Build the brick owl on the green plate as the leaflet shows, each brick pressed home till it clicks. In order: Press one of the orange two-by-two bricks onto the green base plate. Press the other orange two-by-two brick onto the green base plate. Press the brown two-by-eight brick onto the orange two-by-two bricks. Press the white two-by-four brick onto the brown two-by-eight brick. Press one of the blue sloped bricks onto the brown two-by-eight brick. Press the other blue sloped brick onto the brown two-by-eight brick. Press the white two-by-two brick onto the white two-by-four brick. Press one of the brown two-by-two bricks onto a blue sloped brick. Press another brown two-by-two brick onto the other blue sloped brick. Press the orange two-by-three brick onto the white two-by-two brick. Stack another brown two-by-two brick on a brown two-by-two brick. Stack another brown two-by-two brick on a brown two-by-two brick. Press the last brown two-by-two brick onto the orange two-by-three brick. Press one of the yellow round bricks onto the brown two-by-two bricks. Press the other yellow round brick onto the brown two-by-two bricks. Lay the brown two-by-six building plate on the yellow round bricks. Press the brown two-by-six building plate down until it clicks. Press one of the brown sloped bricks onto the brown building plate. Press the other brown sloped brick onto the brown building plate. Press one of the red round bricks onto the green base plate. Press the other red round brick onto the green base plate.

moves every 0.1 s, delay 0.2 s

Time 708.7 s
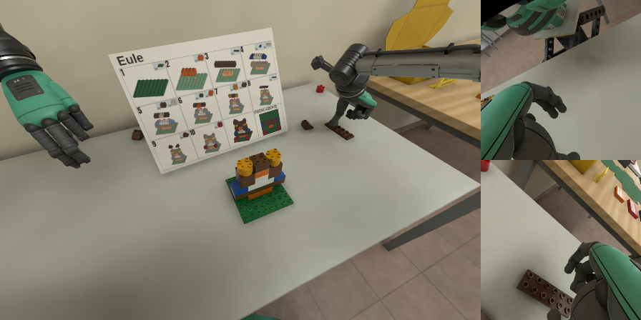C548 R577588367500600499589500546034t515513610i515581610m506544574r490540566l478539560e584518277 L415559312500600500432500573056t515489624i524418625m506418625r490460566l478461560e377528256 E508530

hold
hold
hold
hold
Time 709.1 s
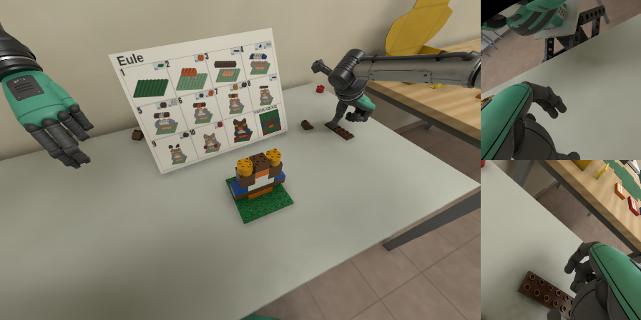C548 R578590368500600500589500545034t515513610i515581610m506544574r490540566l478539560e584519278 L415559312500600500432500573056t515489624i524418625m506418625r490460566l478461560e377528256 E508530

hold
R500499499
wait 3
R499506499500499500500t501505497i501495498
R499512499
R499515499500499500500i501496498
R499513499501499500500t500504499i500497499
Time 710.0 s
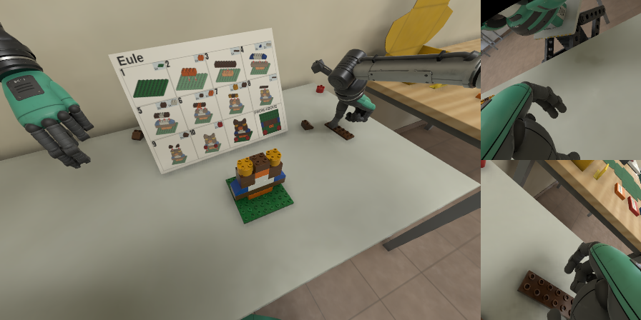C548 R578590368500600500589500545033t515514609i515580610m506544574r490540566l478539560e584519278 L415559312500600500432500573056t515489624i524418625m506418625r490460566l478461560e377528256 E508530

R499510499t500505500i500495500
R500507500i501495500e502508500
R500504500i501495500
R501503499t501501500i501495500
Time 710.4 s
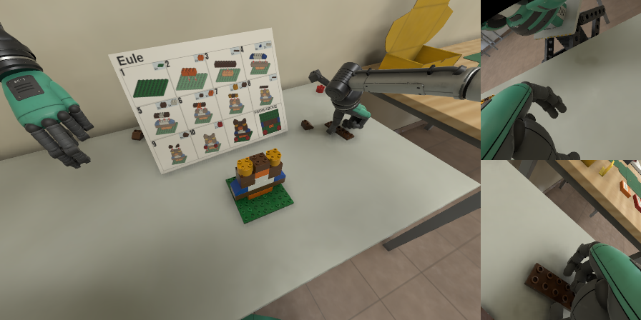C548 R577597367500600500588500547023t516520607i516573608m506544574r490540566l478539560e584522278 L415559312500600500432500573056t515489624i524418625m506418625r490460566l478461560e377528256 E508530

Ri500495500
R500501500t501503500i500495500
Rt500503499i500497499l501500499
Rt501511497i502491496m500500498r500501498l501501498
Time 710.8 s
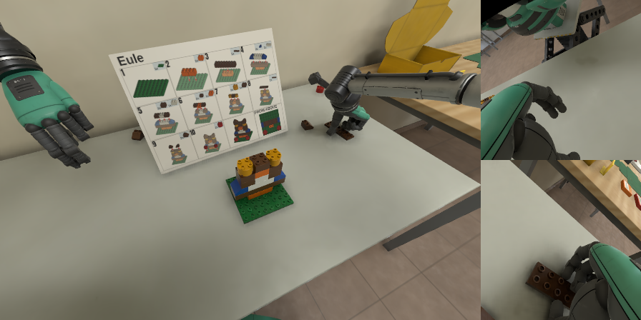C548 R577598367500600501588500547018t517523607i517567608m506544574r490540566l478539560e585524278 L415559312500600500432500573056t515489624i524418625m506418625r490460566l478461560e377528256 E508530

Rt501518493i503484491m500500497r500500497l501500497
R500500500t502520492i504481490m500500497r500500497
R500495499500499500500t502521491i504479489m500500497r500500497l500500497
R499488499500497500500t502521491m500500497r500500497
R497479497500494499500t502522490m500500497r500500497l501501498
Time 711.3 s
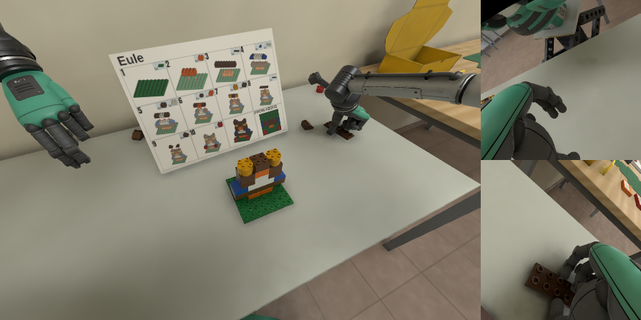C548 R577598367500600500588500547015t517525607i522566608m506544571r490540563l479539557e585524278 L415559312500600500432500573056t515489624i524418625m506418625r490460566l478461560e377528256 E508530

R495474494500491499500m500500497r500500497l501501498
R490469490500487500500
R484465486500484501500m500500497r500501497l500500498e517478485
R477462482500482500500e516475482
